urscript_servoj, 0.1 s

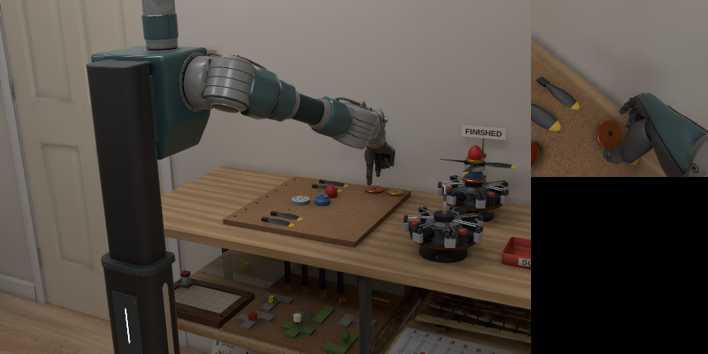R joints 62 31 -69 51 59 -44 18, 736 -222 60, -2 4 -100, 100 8 -1, 48, tips 15 4 124, 15 90 125, 6 44 75, -10 40 66, -21 39 59. Torso joints 777. Base. Camera -1105 -952 695, 82 49 -30, 51 -86 -5
servoj([1.0838, 0.5463, -1.2019, 0.8941, 1.0313, -0.7699, 0.3181])
rq_move(127)
set_thumb([0.015, 0.004, 0.124])
set_index([0.015, 0.090, 0.125])
set_middle([0.006, 0.044, 0.075])
set_ring([-0.010, 0.040, 0.066])
set_little([-0.021, 0.039, 0.059])
set_torso([0.777])
set_base([0.000, 0.000, 0.0000])

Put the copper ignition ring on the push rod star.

servoj([1.0671, 0.5488, -1.1981, 0.8923, 1.0304, -0.7473, 0.3155])
set_thumb([0.015, 0.003, 0.124])
set_ring([-0.010, 0.039, 0.066])
set_little([-0.022, 0.039, 0.059])
set_base([0.000, 0.000, 0.0002])
